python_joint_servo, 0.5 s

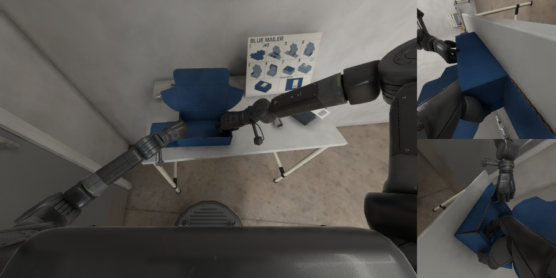R joints 107 29 -143 100 -15 2 77, 483 -88 47, 37 2 -93, -1 100 2, 33, tips 16 24 124, 24 72 125, 6 71 124, -10 41 63, -22 40 57. L joints 20 42 -45 111 10 -27 -41, 508 140 47, 89 13 -43, -13 99 2, 0, tips 14 -40 124, 17 -52 125, 7 -45 62, -10 -43 56, -22 -41 51. Torso joints 291. Base. Head 0 55. Camera 81 0 588, 54 0 -84, 0 -100 0
right.servo_j([1.866, 0.510, -2.489, 1.750, -0.257, 0.037, 1.350])
right.gripper.move(0.033)
right.move_thumb(0.016, 0.024, 0.124)
right.move_index(0.024, 0.072, 0.125)
right.move_middle(0.006, 0.071, 0.124)
right.move_ring(-0.010, 0.041, 0.063)
right.move_little(-0.022, 0.040, 0.057)
left.servo_j([0.348, 0.731, -0.786, 1.935, 0.171, -0.473, -0.710])
left.gripper.move(0.000)
left.move_thumb(0.014, -0.040, 0.124)
left.move_index(0.017, -0.052, 0.125)
left.move_middle(0.007, -0.045, 0.062)
left.move_ring(-0.010, -0.043, 0.056)
left.move_little(-0.022, -0.041, 0.051)
torso.move(0.291)
base.move(0.000, 0.000, 0.000)
head.move(-0.001, 0.959)

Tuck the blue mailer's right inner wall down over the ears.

right.servo_j([1.901, 0.444, -2.566, 1.813, -0.249, -0.148, 1.344])
right.gripper.move(0.013)
right.move_thumb(0.015, 0.031, 0.123)
right.move_index(0.023, 0.066, 0.124)
right.move_middle(0.006, 0.067, 0.124)
right.move_ring(-0.010, 0.041, 0.062)
left.servo_j([0.339, 0.724, -0.788, 1.916, 0.160, -0.463, -0.712])
left.move_thumb(0.020, -0.061, 0.115)
left.move_index(0.021, -0.032, 0.116)
left.move_little(-0.021, -0.041, 0.052)
